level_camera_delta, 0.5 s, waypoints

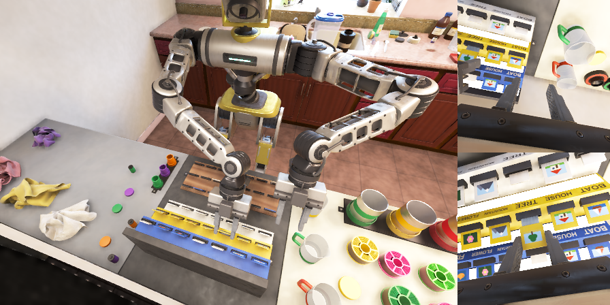R -31 598 211, -17 84 -52, 95 0 -32, 38. L 140 528 209, -16 87 -47, 95 0 -32, 46. Base. Camera 714, -2 76 65, 100 3 0

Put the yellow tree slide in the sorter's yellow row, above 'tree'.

R499517502501500500496 L500500500 B500500500
